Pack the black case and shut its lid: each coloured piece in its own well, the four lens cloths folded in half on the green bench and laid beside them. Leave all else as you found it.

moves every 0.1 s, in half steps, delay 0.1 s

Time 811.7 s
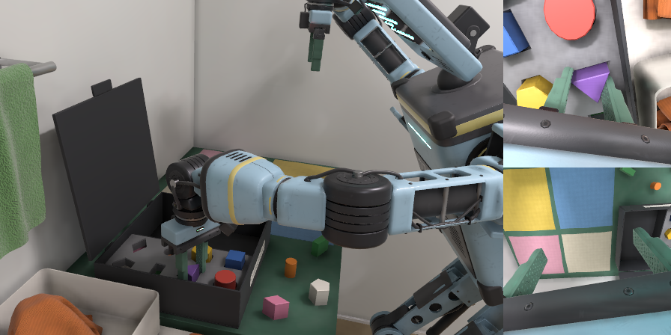C523 R541547528500600500494500400110e575521590 L477636434501600500431501427037e541573393

L500500500500500500510
L500500500500500500508
hold
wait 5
L500486500
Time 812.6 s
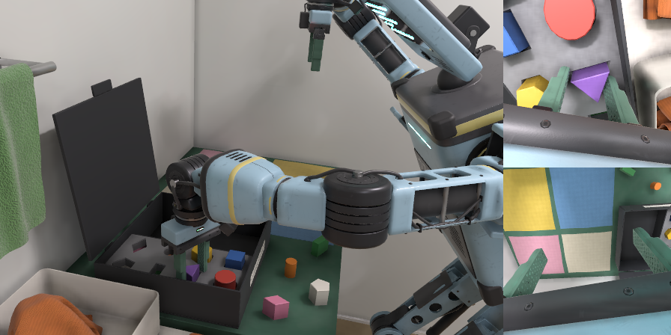C523 R541547528500600500494500400110e575521590 L477636434501600500431501427045e541573393

L500470500
L500452502
L502444502500502500496
L511450507500508500500
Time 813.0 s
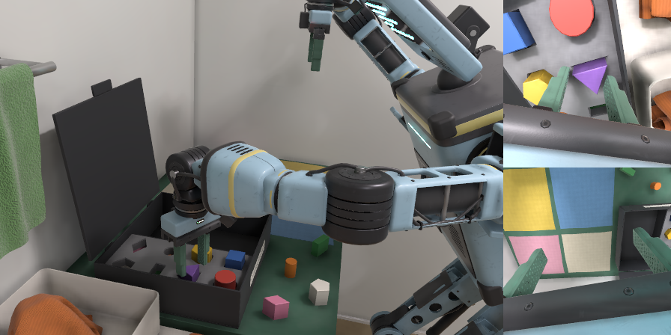C523 R541547528500600500494500400110e575521590 L477629435500600500431500427045e542569393

L523462514500516500500
L536480519500522498500
L540492523502526500500
L542500527502528500500e507494483
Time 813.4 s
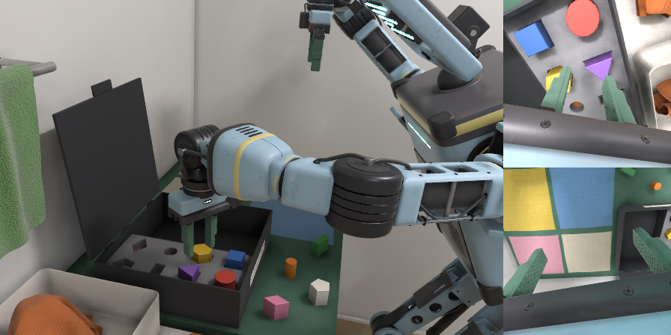C523 R541547528500600500494500400110e575521590 L483622438501600500423501437041e543566389

L542500527500528500500e505488490
L544500527500528498500e505496490
L544498527500528498500e504496494
L544502525500528498500
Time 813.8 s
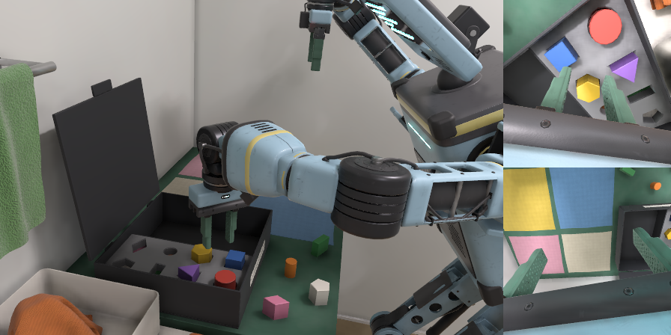C523 R541548528500600500494500400110e575522590 L492622444501600500411501454041e544565387

L542498525500528500500
L544504525500528500500
L542500527502528500500
L542498527502528500500
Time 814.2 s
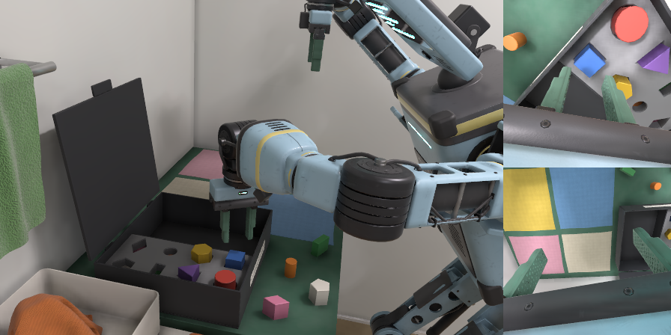C523 R541547528500600500494501400110e575521590 L501622449500600500403500474041e545565386

L544498527500528498500
L544500527500528498500
L542500527500528500500
L542500527500528500500
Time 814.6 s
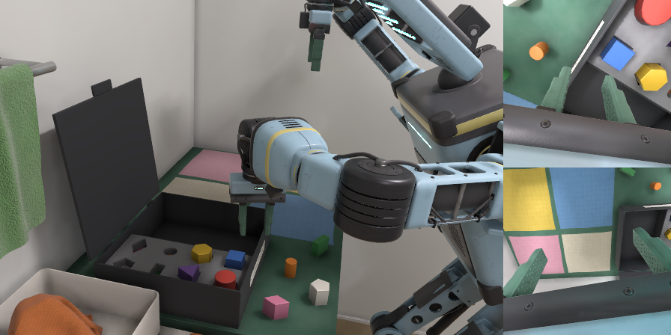C523 R541547528500600500494500400110e575521590 L511622455501600500400501495041e544565387

L544500527500528500500e497492508
L544500527500528500500
L544500527500528500500
L542498527502528498500
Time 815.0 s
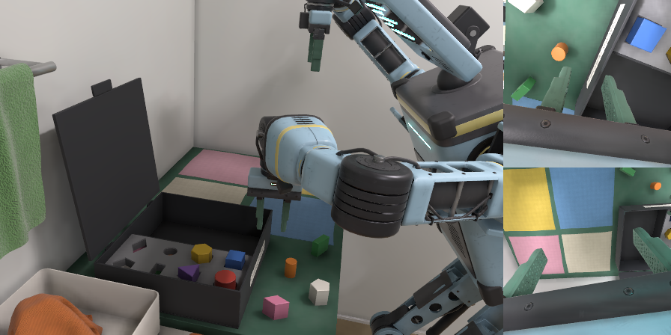C523 R541547528500600500494500400110e575521590 L520622461500600500401500516041e544564389

L542500527502528498500
L544500527500528500500
L544500527500528500500
L542502527500528500500
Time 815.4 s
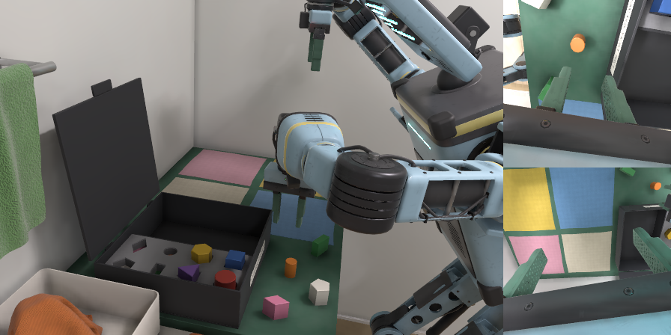C523 R541547528500600500494500400110e575521590 L529622467500600500407500536041e542564392

L540504527500528500500
L542508531500526500500e492496525
L545512535500524500500
L547518538500520500500
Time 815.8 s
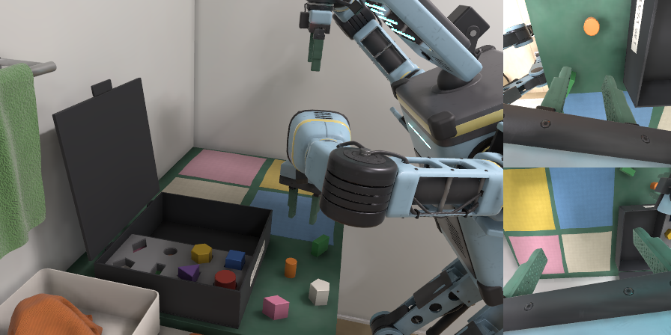C523 R541547528500600501494501400110e575521590 L538623473500600500416500554041e540564398

L549526540500516498500
L543526539500514498500
L537524535502512500500
L528518528502510500500
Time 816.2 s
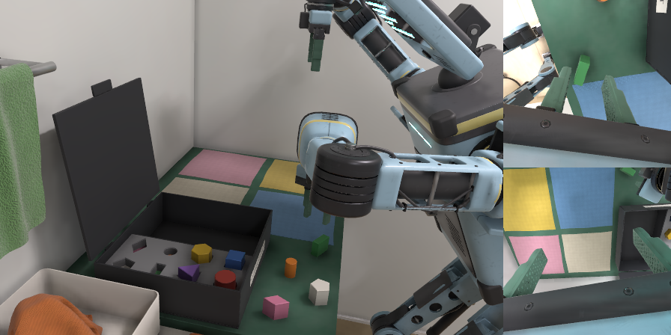C523 R541547528500600501494501400110e575521590 L548628482501600499423501564041e538567407

L522514520500508500500
L511508511
hold
hold
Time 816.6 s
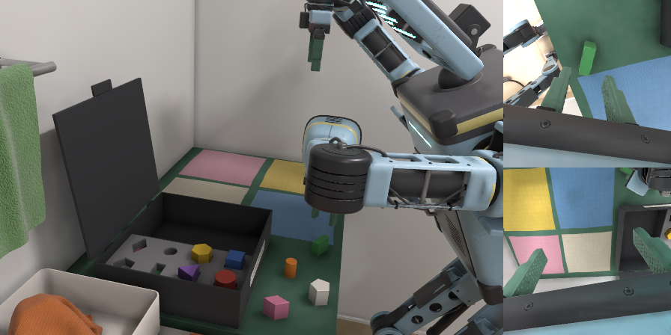C523 R541547528500600500494500400110e575521590 L551631485500600500426501567041e537569410

L500508500
L500518500
L500530500
L500538498502498500500e500516500
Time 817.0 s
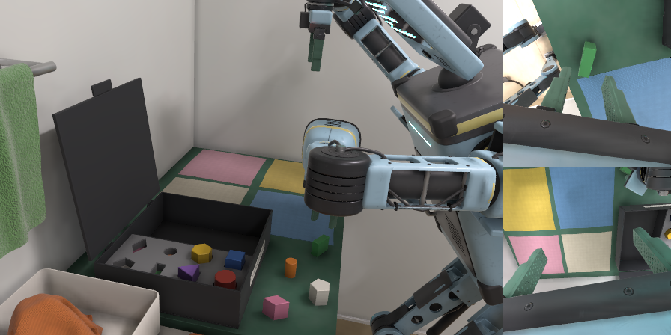C523 R541547528500600500494500400110e575521590 L551634485500600500426501567041e537571411

L500544498
L500544500
L500540500
L500536500
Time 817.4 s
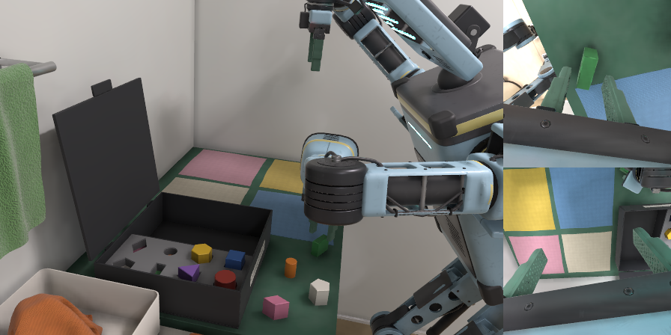C523 R541547528500600500494500400110e575521590 L551644485501600500425500566041e537576411

L500528500
L502520500
L500510500
L500504500
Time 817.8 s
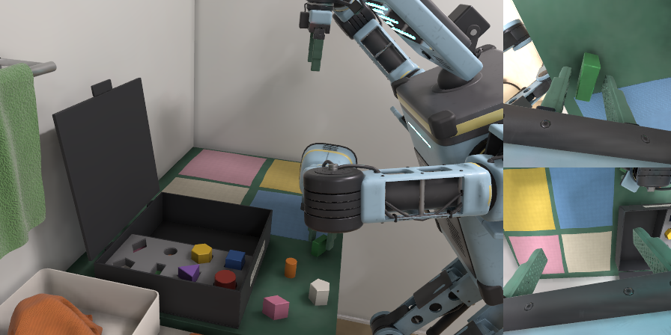C523 R541547528500600500494500400110e575521590 L551648485501600501425500566041e537578411

hold
hold
L500500500500500500469
hold
hold
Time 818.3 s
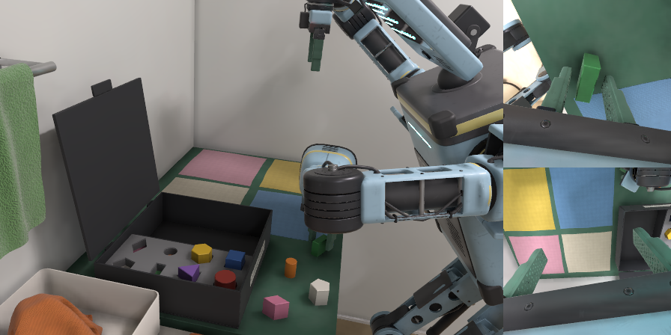C523 R541547528500600500494500400110e575521590 L551648485501600501425500566025e537578411

hold
hold
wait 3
L500486500
L498470500
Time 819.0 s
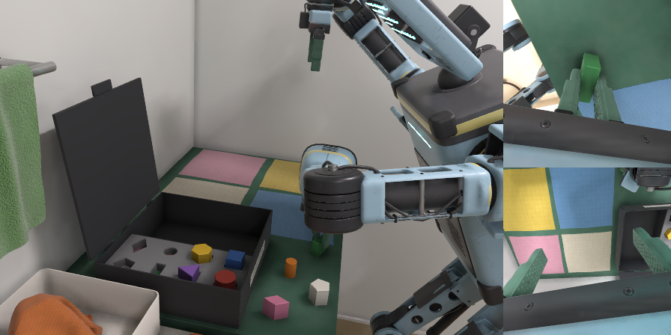C523 R541547528500600500494500400110e575521590 L551648485501600500425500566017e537578411

L496454500
L494442500
L494434500e500456498
L492430501
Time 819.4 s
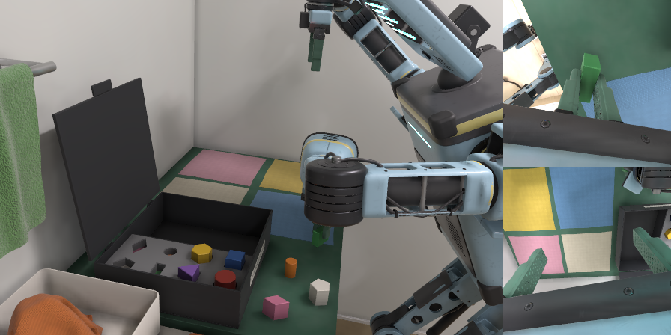C523 R541547528500600500494500400110e575521590 L550638485500600501425500566017e537571410

L488430499
L482432497
L469442494500496500500
L455454491500490500500
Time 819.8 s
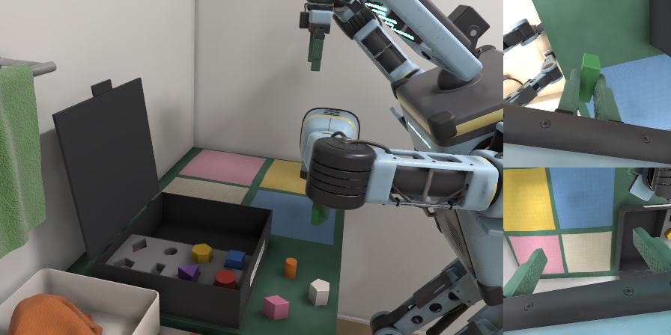C523 R541547528500600500494500400110e575521590 L547623485500600501425500566017e538563408

L443470488500486500500
L435486485498484500500
L433496483498484500500e503494488
L431500483500486502500
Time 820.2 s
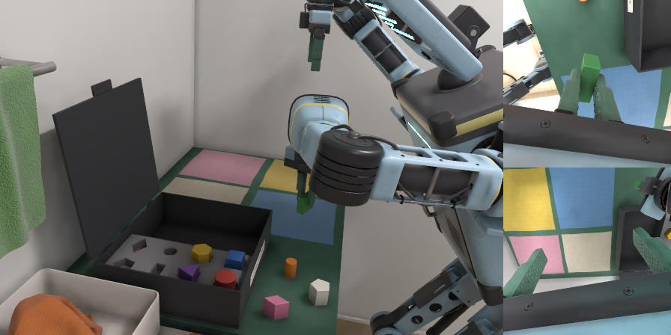C523 R541547528500600500494500400110e575521590 L535617482501600500419501558017e539562405

L431502485500486502500
L431502483500484500500
L431502483500484500500
L433502483500486502500
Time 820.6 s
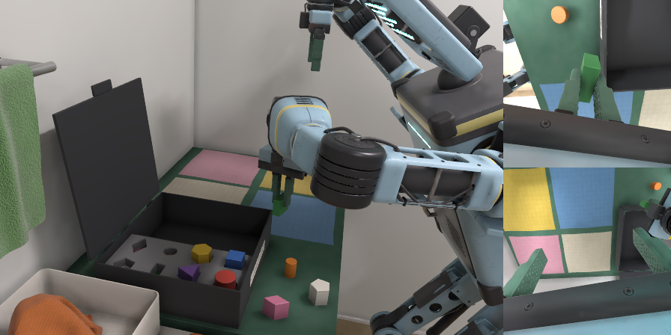C523 R541547528500600500494500400110e575521590 L520617478501600501413500549017e539563404

L433502485500486502500e498500506
L431500485500484502500e499498508
L431500485500484500500e497500514
L433502483498486500500
